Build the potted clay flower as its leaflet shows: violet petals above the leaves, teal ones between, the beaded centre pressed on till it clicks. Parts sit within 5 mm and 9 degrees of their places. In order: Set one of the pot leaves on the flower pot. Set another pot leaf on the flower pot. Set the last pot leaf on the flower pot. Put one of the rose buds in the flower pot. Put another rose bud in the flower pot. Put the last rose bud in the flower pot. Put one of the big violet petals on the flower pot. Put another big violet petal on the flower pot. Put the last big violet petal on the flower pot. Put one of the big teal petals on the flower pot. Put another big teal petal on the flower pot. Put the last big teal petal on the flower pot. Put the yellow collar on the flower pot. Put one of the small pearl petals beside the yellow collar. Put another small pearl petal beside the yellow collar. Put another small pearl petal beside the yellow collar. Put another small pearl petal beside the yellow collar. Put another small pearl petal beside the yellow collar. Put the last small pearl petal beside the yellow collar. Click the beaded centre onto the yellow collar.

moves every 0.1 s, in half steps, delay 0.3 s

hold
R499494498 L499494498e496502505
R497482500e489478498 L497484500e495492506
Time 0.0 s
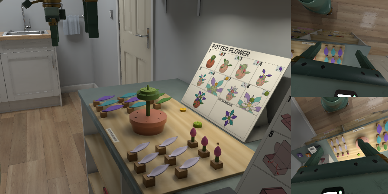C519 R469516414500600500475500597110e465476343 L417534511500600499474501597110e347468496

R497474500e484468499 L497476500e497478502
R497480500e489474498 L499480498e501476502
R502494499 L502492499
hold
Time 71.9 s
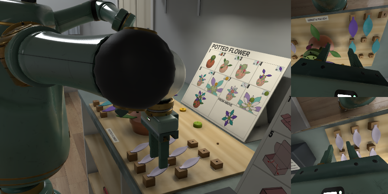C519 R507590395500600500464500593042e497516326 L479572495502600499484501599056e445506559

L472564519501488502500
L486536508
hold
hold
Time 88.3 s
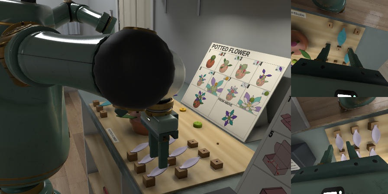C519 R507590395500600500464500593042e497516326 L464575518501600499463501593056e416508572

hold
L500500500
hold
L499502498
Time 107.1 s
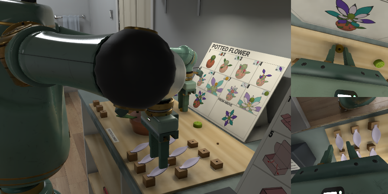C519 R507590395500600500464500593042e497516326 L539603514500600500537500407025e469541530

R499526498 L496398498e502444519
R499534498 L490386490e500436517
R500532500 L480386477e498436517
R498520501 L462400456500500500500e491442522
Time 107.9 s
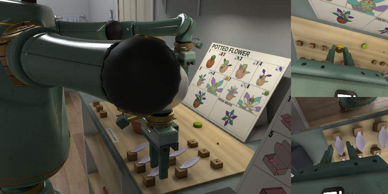C519 R507598395500600500464500593037e499518328 L534570507502600501537500407025e467522538

L419476408
L419478408498500501500
L421482412
L437494430
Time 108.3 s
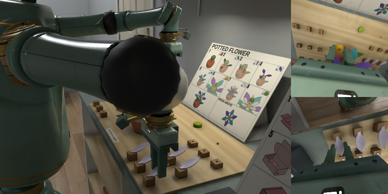C519 R507598395500600500464500593026e499518328 L518562490501600501537501407025e466515539

L456508451
L476510475
hold
L498500497
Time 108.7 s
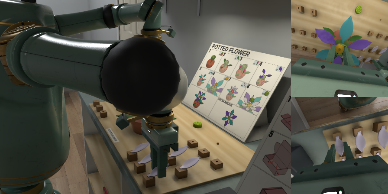C519 R507598395500600500464500593026e499518328 L505559475502600501537500407025e467510536

hold
hold
hold
L501502502501500502500
L504506502
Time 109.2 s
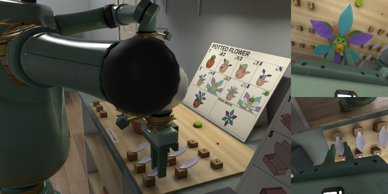C519 R507598395500600500464500593026e498518328 L502561472501600501537500407025e468510535

L503508500503500500500
L499506498
L496504498
L496506498
L497506500
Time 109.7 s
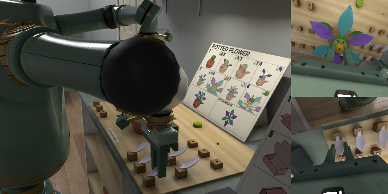C519 R507598395500600500464500593026e498518328 L503562472500600502537502407025e468511535

L499506498
L500506500
L500506500
hold
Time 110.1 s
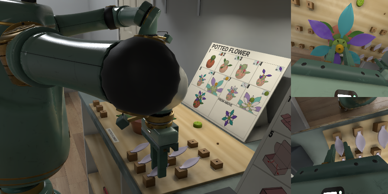C519 R507598395500600500464500593026e498518328 L502563472500600502537502407025e468512535

hold
hold
L500506500
L500512500
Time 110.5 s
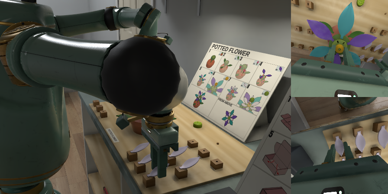C519 R507598395500600500464500593026e498518328 L502564472500600502537502407025e468512535

L498512501
R500498500 L498506501500500500511
R500482500
R499462498 L500496500
R498448501 L499478498
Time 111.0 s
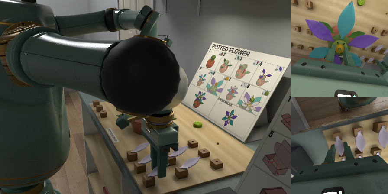C519 R507598395500600500464500593026e499518328 L502567472500600502537502407026e468514535

R498442507 L497460502500500500534
R502426529 L485448526
R505412556500502500500 L472448559
R507418590500508500500 L454458589498500501500
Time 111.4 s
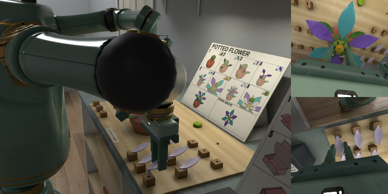C519 R507591395500600500464500593026e497516326 L502565472500600502537502407036e468513535

R508436611500516500500 L444472609
R508448621502522499500 L442482616498500501500
R509454626503528498500 L440484620
R510456627504532499500 L438484621
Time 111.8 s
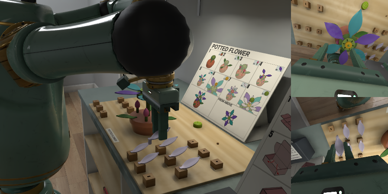C519 R509573409501600499467501595026e507502341 L496554485500600501537501407070e456506549

R510456627504534499500 L440484620498500501500
R509456626503534498500 L440488617
R509456626502534496500 L441492614
R510464627502530499500 L451504592
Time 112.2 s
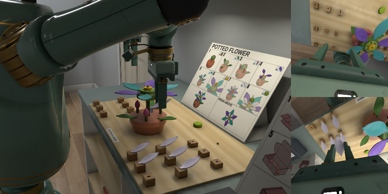C519 R511565431501600499485501599026e513493361 L485551507501600501537500407070e440507563

R510482620502524499500 L467514562
R510514590503516498500 L484512532
R507538552503508498500
R504534519
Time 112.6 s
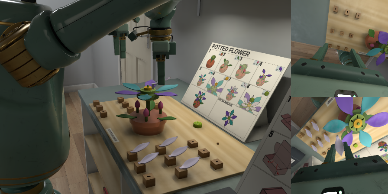C519 R513556460502600499510501599026e512484394 L473551531501600499537499407070e414512573

hold
R500502500
hold
hold
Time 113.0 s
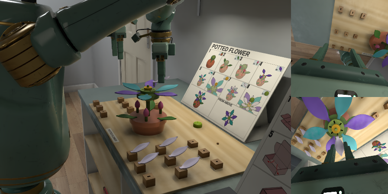C519 R515561470504600499516500599026e512487401 L472552534500600500537500407070e413513573

R497504500496502501500
R494506499492502503500
R494506499
R497506500
